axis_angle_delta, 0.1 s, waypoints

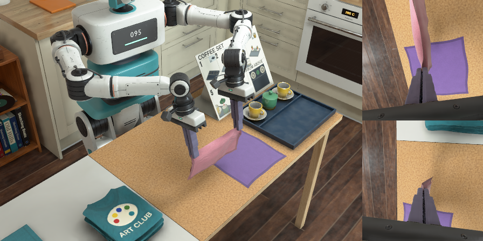R 595 -85 968, 20 8 -98, -98 -6 -21, 2. L 581 135 968, 22 0 -98, -97 -7 -22, 2. Base. Camera 1410 -804 1931, -62 50 -61, 63 78 1

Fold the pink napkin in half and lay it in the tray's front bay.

right position: 3.8 9.2 2.2; rotation: 0.44 -0.89 -0.13 11.8; gripper: 0.2
left position: 4.4 9.5 2.2; rotation: 0.08 -0.98 -0.16 10.4; gripper: 0.3
base: 0.0 0.0 0.0
